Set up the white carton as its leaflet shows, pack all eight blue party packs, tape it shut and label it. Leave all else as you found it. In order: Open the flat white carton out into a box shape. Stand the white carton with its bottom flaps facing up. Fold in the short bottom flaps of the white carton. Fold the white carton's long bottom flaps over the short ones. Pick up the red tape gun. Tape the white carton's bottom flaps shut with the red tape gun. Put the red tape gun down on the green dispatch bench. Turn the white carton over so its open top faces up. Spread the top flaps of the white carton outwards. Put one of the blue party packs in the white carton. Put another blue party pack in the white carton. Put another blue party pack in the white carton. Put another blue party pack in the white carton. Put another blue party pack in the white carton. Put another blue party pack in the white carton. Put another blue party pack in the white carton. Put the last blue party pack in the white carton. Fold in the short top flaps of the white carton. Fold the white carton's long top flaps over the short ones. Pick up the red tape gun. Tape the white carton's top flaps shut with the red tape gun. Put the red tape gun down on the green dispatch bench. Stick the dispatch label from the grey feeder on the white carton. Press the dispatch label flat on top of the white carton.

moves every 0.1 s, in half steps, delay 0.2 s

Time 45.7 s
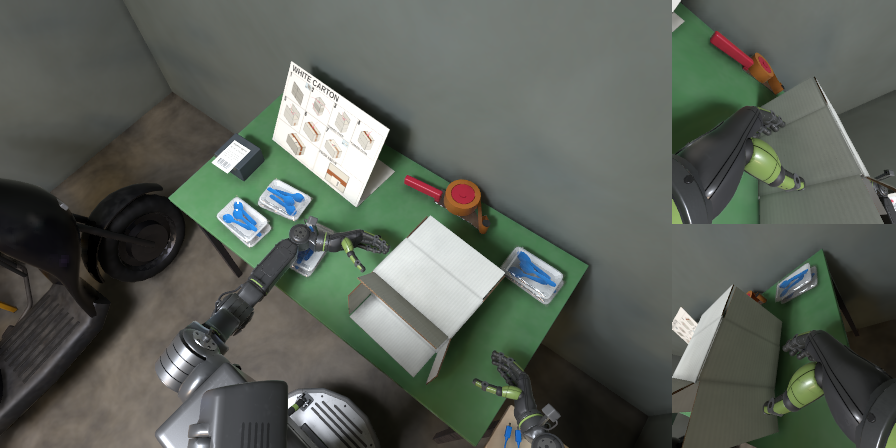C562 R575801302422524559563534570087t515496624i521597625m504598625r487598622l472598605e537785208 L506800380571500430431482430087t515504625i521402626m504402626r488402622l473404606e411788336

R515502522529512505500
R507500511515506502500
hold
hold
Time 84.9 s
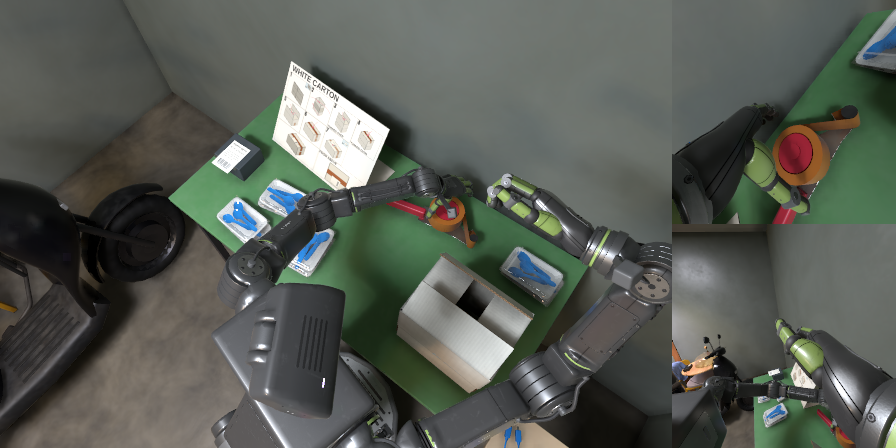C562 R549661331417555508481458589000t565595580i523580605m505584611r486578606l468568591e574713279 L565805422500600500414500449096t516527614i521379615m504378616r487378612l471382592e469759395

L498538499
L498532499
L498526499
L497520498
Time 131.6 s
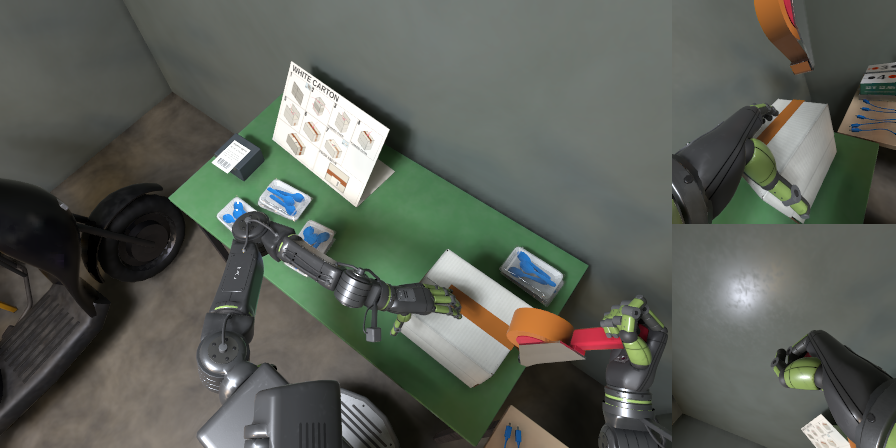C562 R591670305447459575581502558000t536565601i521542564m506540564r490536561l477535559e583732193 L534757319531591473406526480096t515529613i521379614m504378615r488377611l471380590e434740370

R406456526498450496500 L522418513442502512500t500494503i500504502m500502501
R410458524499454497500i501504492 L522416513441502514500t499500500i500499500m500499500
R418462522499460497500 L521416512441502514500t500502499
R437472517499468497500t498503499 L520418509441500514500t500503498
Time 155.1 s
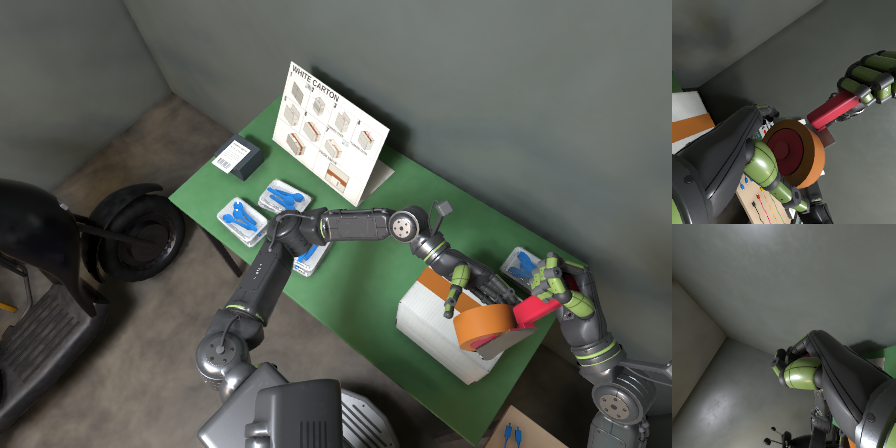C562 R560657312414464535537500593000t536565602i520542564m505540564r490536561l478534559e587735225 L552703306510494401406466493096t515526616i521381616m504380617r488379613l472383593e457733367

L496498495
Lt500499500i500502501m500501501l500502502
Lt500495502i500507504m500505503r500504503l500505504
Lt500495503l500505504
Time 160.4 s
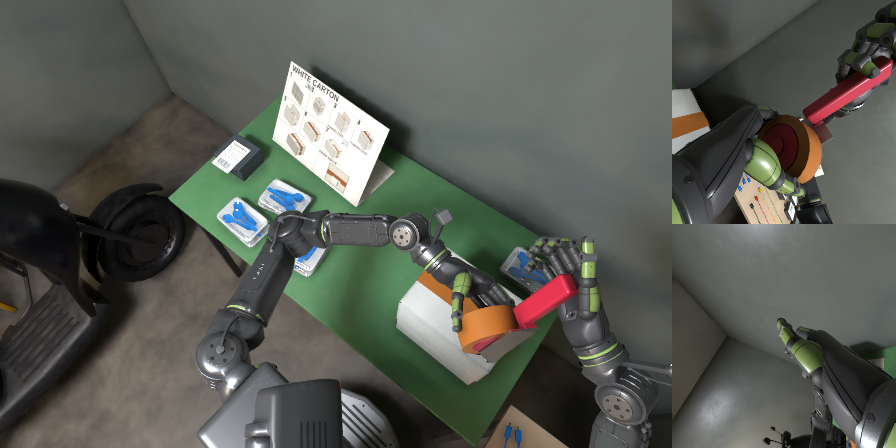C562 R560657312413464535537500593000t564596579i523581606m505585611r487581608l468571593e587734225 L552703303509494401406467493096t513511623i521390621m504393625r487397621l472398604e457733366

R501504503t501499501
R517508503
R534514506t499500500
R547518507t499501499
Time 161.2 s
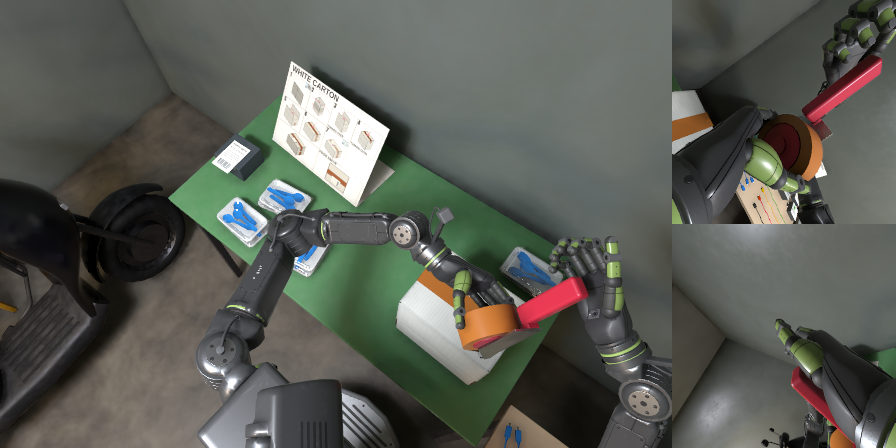C562 R571661314414464535537500593000t565595580i523580605m504585611r487578605l468569591e586737227 L552704305511498401406467491096t521511623i519389621m502393625r486398622l472398604e457733367

R541516489497502505500 L484546599547486488500
R551520484495502504500e501502487 L483550604551486488500t494474502i501525506m502521501e455486513
R553522485495502504500e502500489 L485552605553486492500i501527506e458482512
R542516488497502505500 L485552605554486495500e467486509
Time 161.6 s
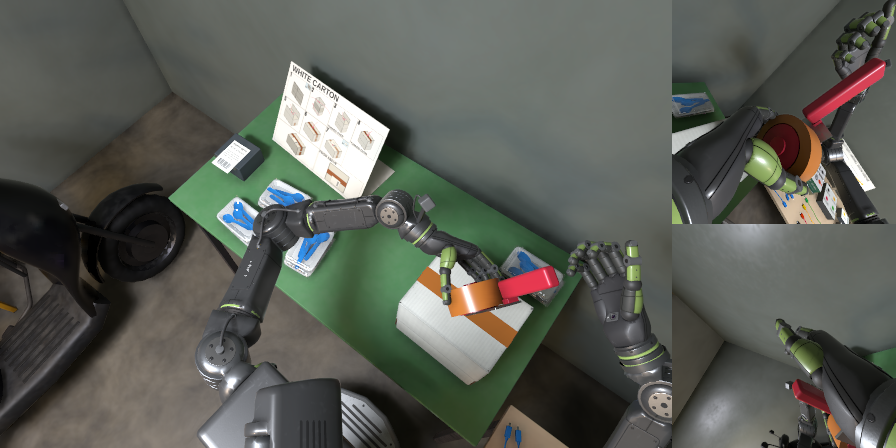C562 R580665313415462536538503593000t565595580i523580605m504585611r487578605l468569591e586739227 L550715324521526406406480473096t517511623i520389621m503393625r487398622l472398604e449731369

R523508493 L485554605554488499500e471486506
R506500497 L485552605551490504500
L485552605552490507500
L486554603552490510500
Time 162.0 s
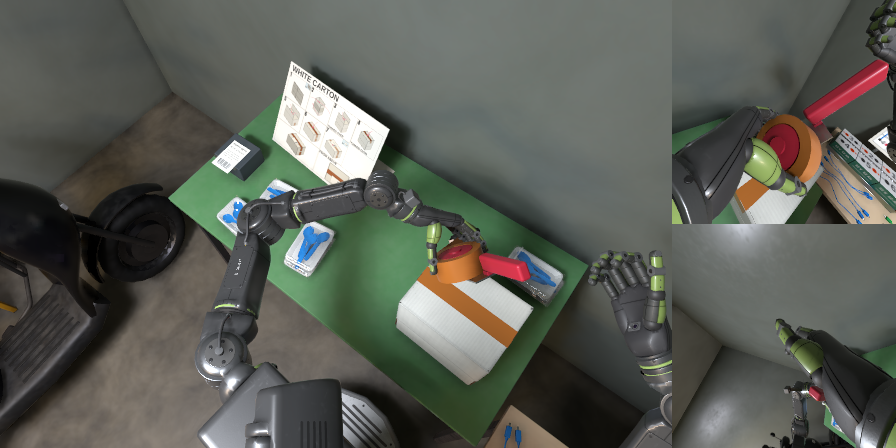C562 R589668311416461538539505592000t565595580i523580605m504585611r487578605l468569591e586739225 L548728348530559425409495460096t515511623i521390621m504393625r487397622l472398604e440728372

L487554601550492513500
L488556600547492518500
L490556601548494521500
L492554602546494525500
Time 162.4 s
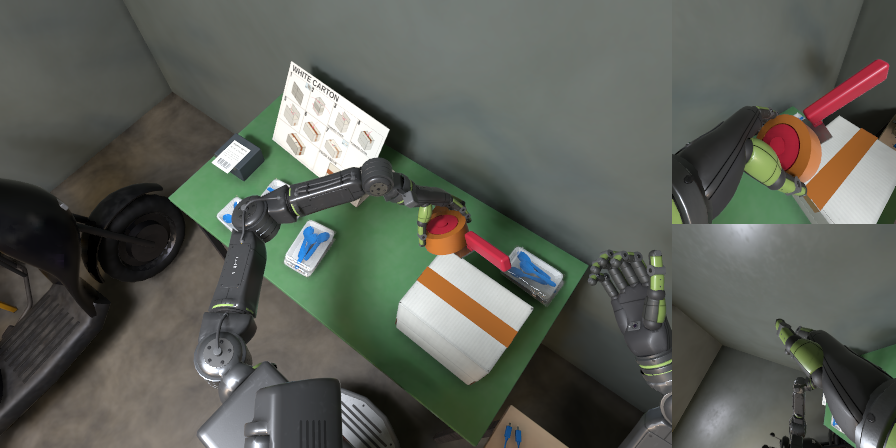C562 R589668311416461538539505592000t565595580i523580605m504585611r487578605l468569591e586739225 L546742372527585454412504454096t515511623i521390621m504393625r487397622l472398604e438725372

L492552597542494527500e534484494
R497498498 L493550591539494528500e542484492
L493540575531496523500e542490492
L495528553523498516500
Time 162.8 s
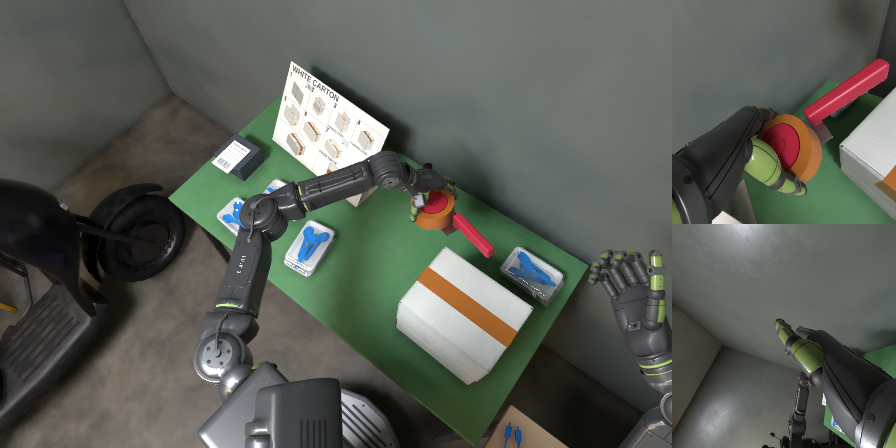C562 R589668311416461538539505592000t565595580i523580605m504585611r487578605l468569591e586739225 L544755395511598485413502451096t515511623i522390621m504393625r487397622l472398604e443723371

L496514530516498509500
hold
hold
Lt497473502i499526506m501522502r501504501
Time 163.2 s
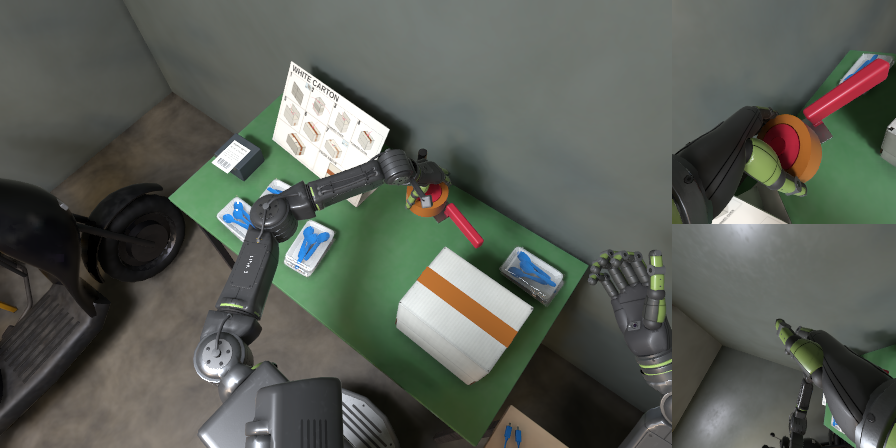C562 R589668311416461538539505592000t565595580i523580605m504585611r487578605l468569591e586739225 L542762406500600500414500449096t515511623i522390621m504393625r488397622l472398604e449722370

hold
hold
hold
L500494496
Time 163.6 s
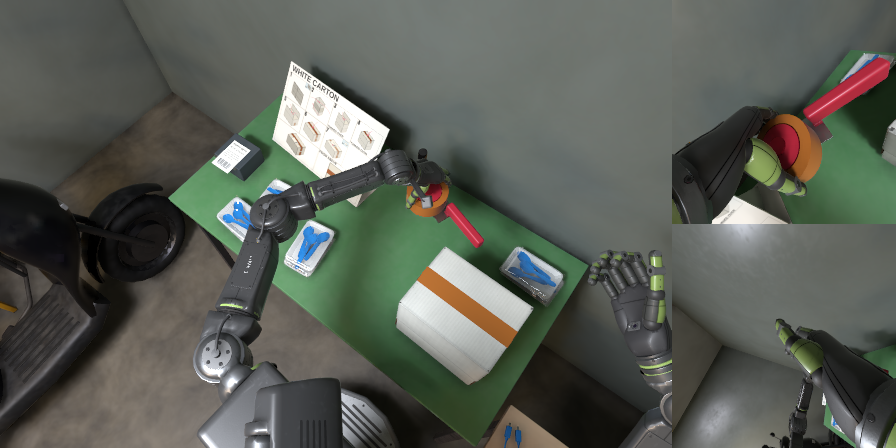C562 R589668311416461538539505592000t565595580i523580605m504585611r487578605l468569591e586739225 L543761406500600500414500449096t515511623i522390621m505392626r488397622l472398604e449721370

hold
hold
hold
B501500501
B508498506
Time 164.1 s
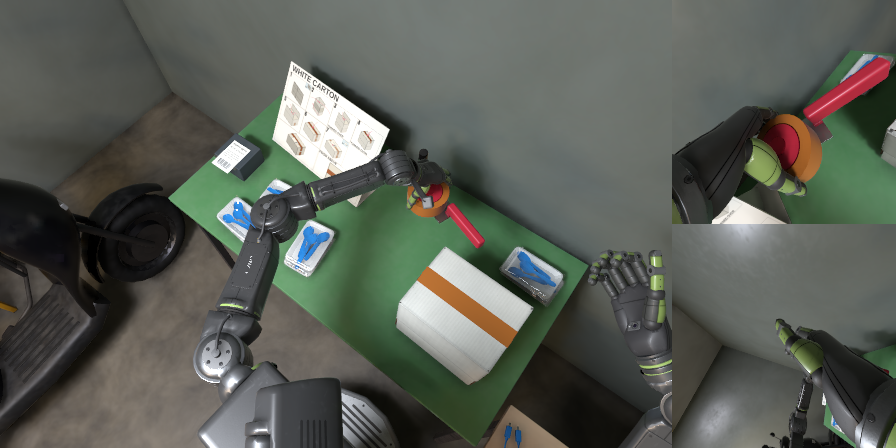C562 R589668311416461538539505592000t565595580i523580605m504585611r487578605l468569591e586739225 L543761406500600500414500449096t515511623i522390621m505392626r488397622l472398604e449721370

B520496514
B530494520
B532493522
B526494518
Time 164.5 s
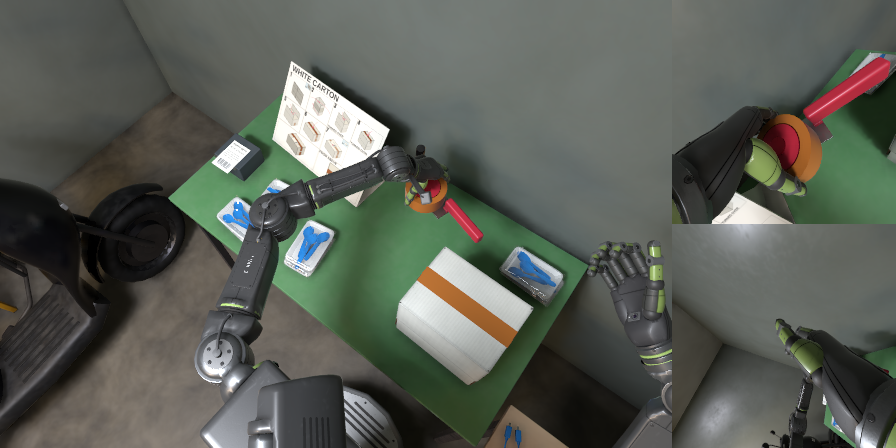C562 R590667316415461535536505593000t565595580i523580605m504585611r487578605l468569591e590739230 L542760410501600501415501447096t515511623i522390621m505392626r488397622l472398604e450721372

L496492495500500500500 B514497509
L485484486
hold
Lt498472502i498528506r501503501
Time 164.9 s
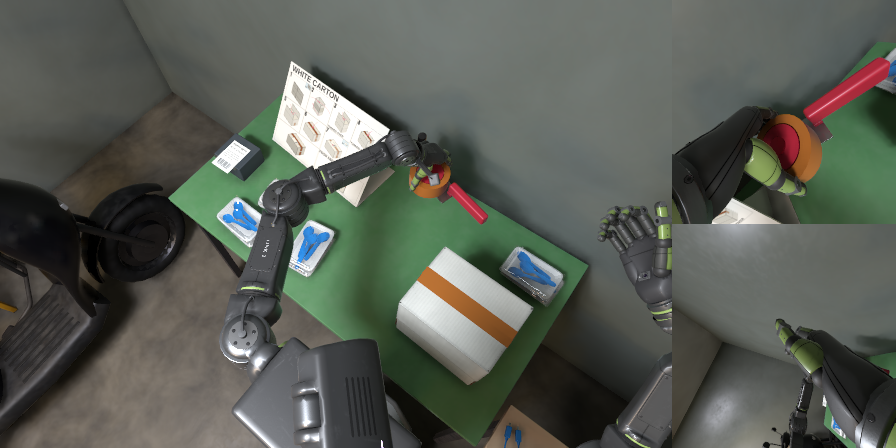C562 R598669330414460532532506595000t565595580i523580605m504585611r487578605l468569591e599739242 L546763421499600499418499443096t515511623i522390621m505392626r488397622l472398604e453721378

hold
hold
hold
hold
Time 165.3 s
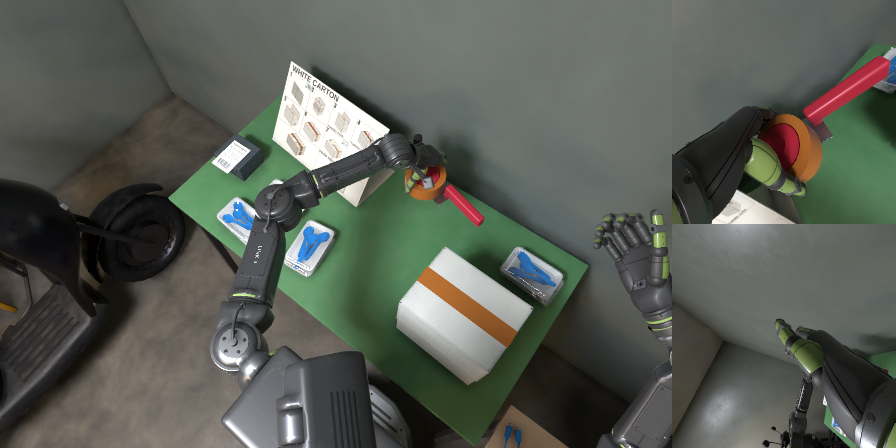C562 R595668327414461532532505594000t565595580i523580605m504585611r487578605l468569591e599739241 L543761418500600500418500443096t515511623i521390621m505393626r488397622l472398604e452721377

hold
hold
L496496495
Rt507494503i500504503m500501500
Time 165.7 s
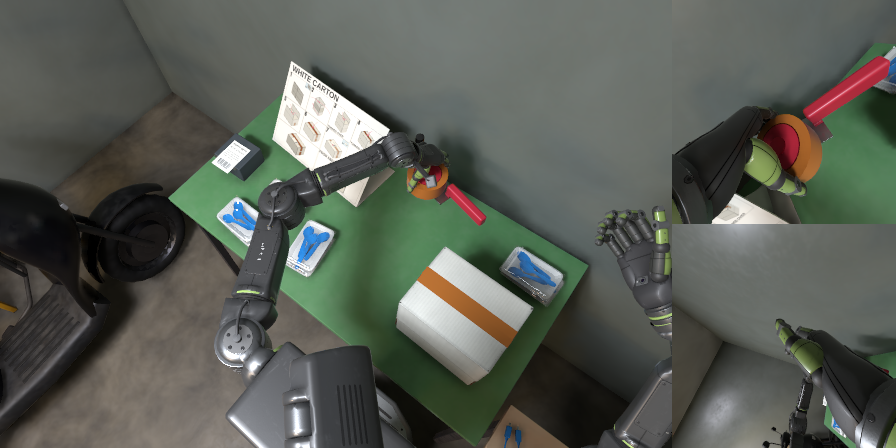C562 R596668328414461532532505594000t565595580i523580605m504585611r487578605l468569591e599739242 L544762419500600500418500443096t515511623i521390621m505393626r488397622l472398604e453721378

Rt518465517i499518507m500510502r500506503l500502502 L500500500
Rt509429532i498536506m500520502r500517505l501514508
Rt476402533i498541500m500538498r501536505l501536506
Rt439403515m500528498r501545497l502546496
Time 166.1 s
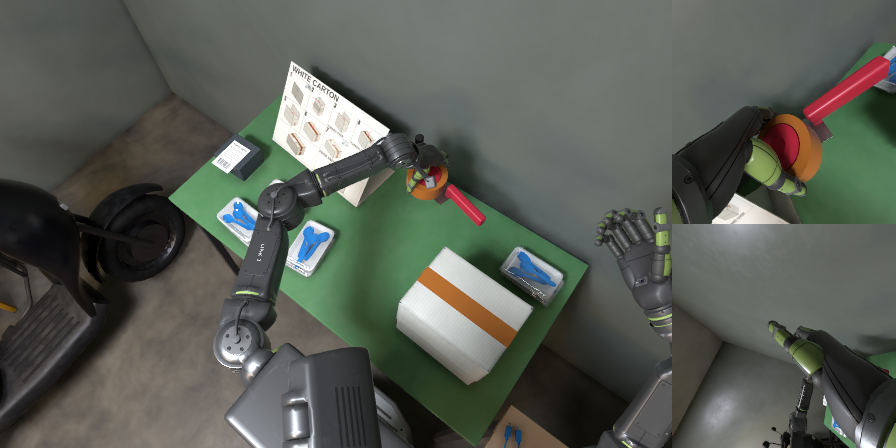C562 R596668328414461532532505594000t576578590i523591611m504590613r487581607l468570592e599739242 L544762419500600500418500443096t515511623i521390621m505393626r488397622l472398604e453722377

Rt444433498m500524495r501534494l501540486
Rt464468491i500506497m500512496l500522485
Rt490487491r500506497 Li499528506m500522501r500502500
Rt494494495
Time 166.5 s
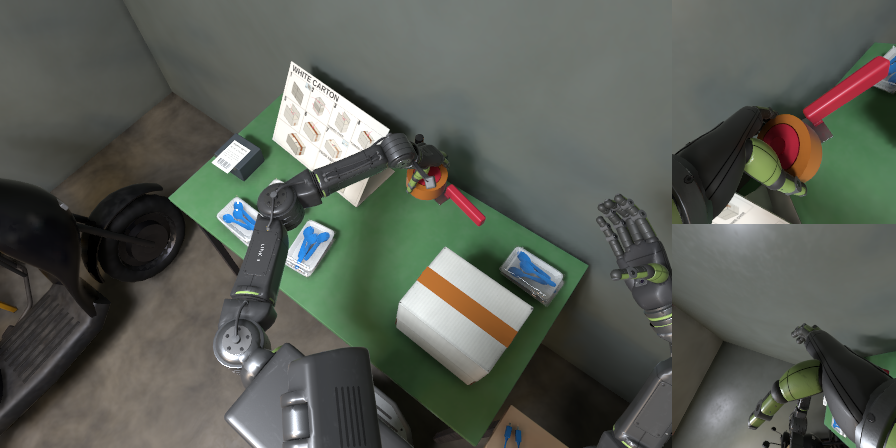C562 R596668328414461532532505594096t525472614i521626609m504625611r487627607l469620589e599739242 L544762419500600500418500443096t515511623i521390621m505393626r488397622l472398604e453722377

Rt496496495
R497498498t497501499i500497503m500496503r500496504l501498502
R498516496502502497500t498510508i500488510m500488510r500487510l502491510 L498512499500500500500r500503501
R500542493504506493500t499512509m500488510r500487510 L500534500499500502500
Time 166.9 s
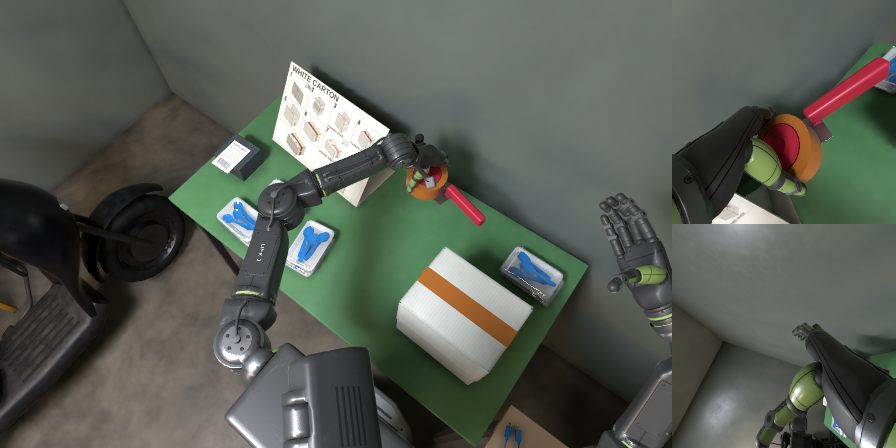C562 R596668328414461532532505594096t516464607i522630607m504630608r487631605l469624584e599739242 L544762419500600500418500443096t515511623i521390621m505392626r488396622l472398604e453722377

R502570485507508488500t499511508i500487509m500488509r500486509l502492508 L498566499
R500592477509512484500t500508504i500487508m500487508r500487508l501489509 L497588498499500502500
R498608471509514480500i500488508m500487507r500488506l500489508 L492606498499500502500
R495612469510514478500t500504502i500489506m500487505r500489504l500490507 L493610496499500502500e512550491
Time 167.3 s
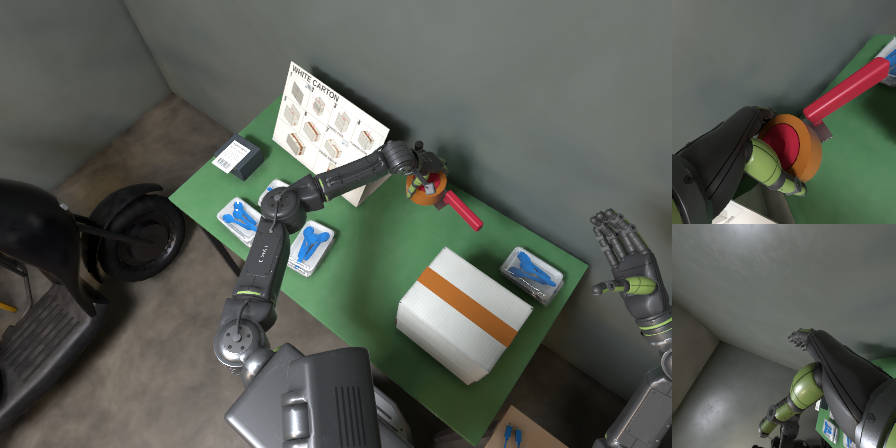C562 R596680326413465534537499593096t515476616i522616618m504617620r488616616l472615594e598745239 L544773419499600499418498443096t515511623i521390621m505392626r488397622l472398604e453725377

R495614469513514478500t500504503i499489504m500488502r500489501l500491506 L491608495499500502500e515544490
R495616469512514479500t500506504i499491502m500495500r500494500l501493504 L493602496499502502500
R497616470510514478500t500508504i500497501m500496500r500495500e451564465 L494588499499500502500
R497616470510514478500t500513504i500498500m500498500l500501500e449560468 L495572497
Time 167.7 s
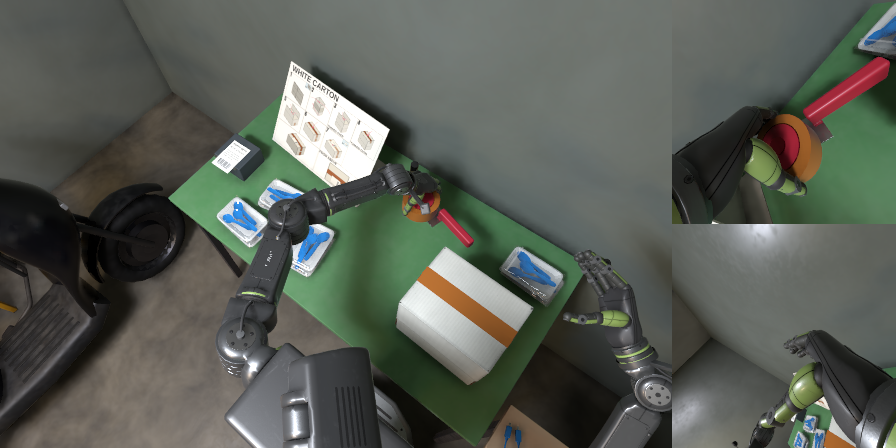C562 R596705320413475542546485587096t515482620i521601625m504601626r488601621l472602603e591762228 L543797419496600498417496444096t515511623i521390621m505392626r488397622l472398604e455736376

R497616470513514478500t500504501i500499500m500499500l500499501e444558477 L497548498
R494616471513514478500t500512503i500492501m500496500 L497530498
R494614471510514478500t500504501i500501500m500499500 L498518499
R496616472510514478500t500516503i500496501m500496500 L497520498
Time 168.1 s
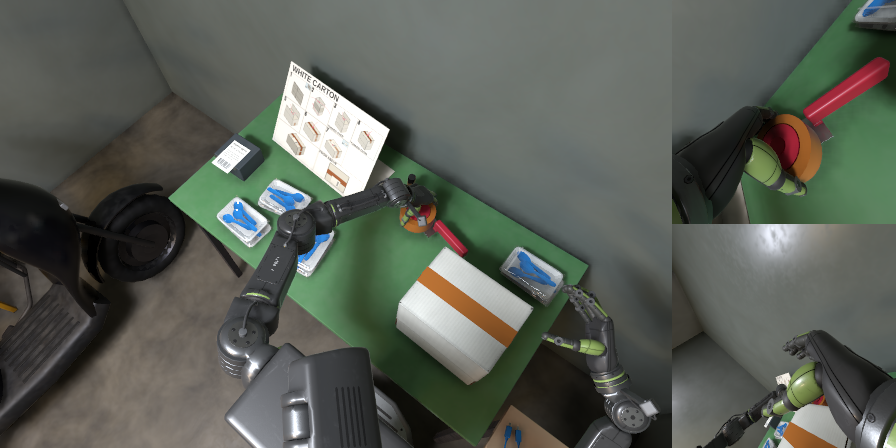C562 R596731314415485550552470580092t515492624i521598626m504599625r488598621l472600605e579776220 L542812419495600497418495444096t515511623i521390621m505392626r488397622l472398604e458744373

R497616470511514477500t500501500i500502499m499500500 L497518498
R496616472511514477500t500508501i500496500m500498500 L498516499t498476502i499522505m500517501r501502500
R497610473510514478500t500513500i500493500m500496500e458526501 L499510497t499490502i500510503m500508501r500501500
R496602475509512480500t500495498i500503499m500502500 Lt500501500i500499500m500499500r500499500
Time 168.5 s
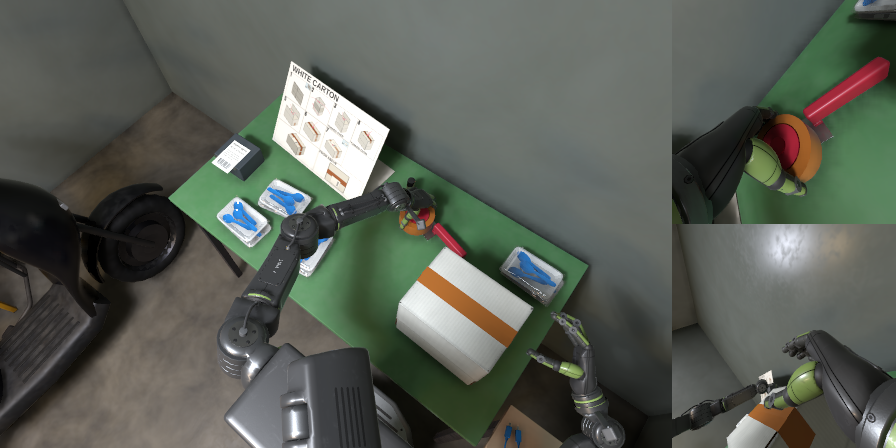C562 R596757308419494559555456571079t515501626i521595626m504596625r488598621l472598606e566786218 L542817419496600497418495444096t515511623i521390621m505392626r488397622l472398604e460746371

R498580480507510483500t500491498i500505499 Lt500503500i500498499m500498499r500497500l500498499
R496558486506506490500 Lt500504499i500497498m500496498r500496499l500496497
R498528492503504495500 Lt500509496i499491492m500487491r500492495l500490493
R497508498 Lt505516488i499485487m500485487r500488492l500486489
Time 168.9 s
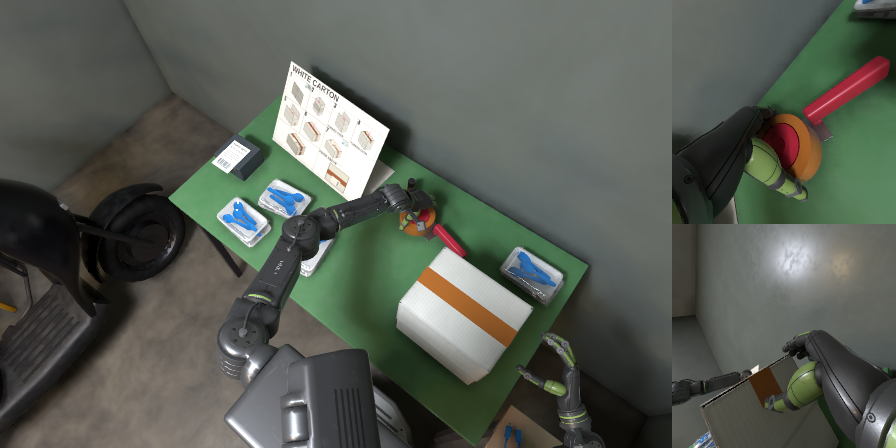C562 R596778304424499565555444562083t515499625i521596626m504597625r488598621l472598606e557791218 L543818419496600498418495444096t515516621i522386619m505390625r488394622l472397603e461747371

R497498501 Lt499515489i500485487m500491492l499487490
Lt499506495i500495497m500498498r500490494
L498478499t497499500i500504504
L498454499t499497502i500508508l499498498
